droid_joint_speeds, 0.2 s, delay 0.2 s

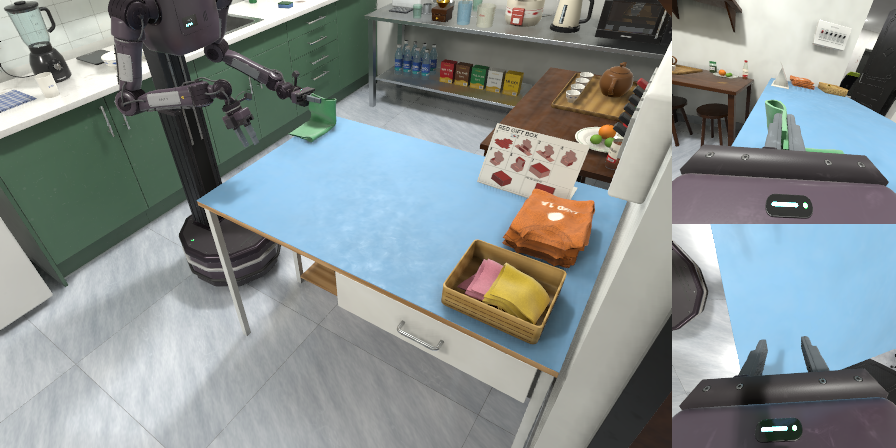R joints -9 17 -15 116 -26 -78 -41, 445 -157 936, 41 0 -91, 91 -1 41, 49. L joints -26 0 21 87 -29 29 2, 450 302 913, 99 -11 0, -11 -99 11, 6. Torso joints 873. Base. Camera 1536 -1228 1739, -44 64 -63, 85 52 -6

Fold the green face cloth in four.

[0.00, 0.00, 0.00, 0.00, 0.00, 0.00, 0.00, 0.56, -0.10, -0.04, -0.27, 0.11, 0.26, -0.01, -0.68, 1.00, 0.000, 0.000, 0.000, 0.00]
